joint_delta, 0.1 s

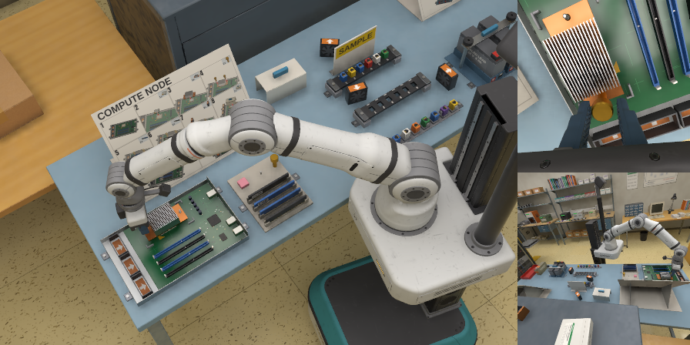R joints 20 56 70 0 54 164, 694 -227 72, 0 0 -100, 6 100 0, 29. Torso joints 585. Base. Camera 578 657 1558, -13 -52 -84, -94 33 -6

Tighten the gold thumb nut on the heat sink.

R500501498499501251500 B500500500
